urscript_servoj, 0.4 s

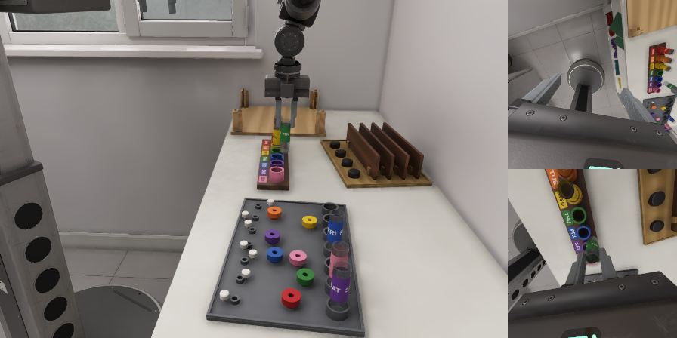R joints 58 67 -84 102 -69 -16 93, 398 -471 152, 0 0 -100, 47 -88 0, 26. L joints 133 -8 -134 106 -32 29 -157, 457 10 418, 0 0 -100, 0 -100 0, 110. Torso joints 908. Camera -478 -911 473, 77 47 -42, 52 -85 0
servoj([1.0161, 1.1695, -1.4673, 1.7793, -1.2071, -0.2863, 1.6302]) # right
rq_move(196) # right
servoj([2.3181, -0.1381, -2.3304, 1.8575, -0.5643, 0.5050, -2.7486]) # left
rq_move(0) # left
set_torso([0.908])

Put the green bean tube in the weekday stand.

servoj([1.0517, 1.0088, -1.4546, 1.6813, -1.2691, -0.3019, 1.6950]) # right
rq_move(253) # right
servoj([2.3193, -0.1389, -2.3284, 1.8591, -0.5646, 0.5045, -2.7461]) # left
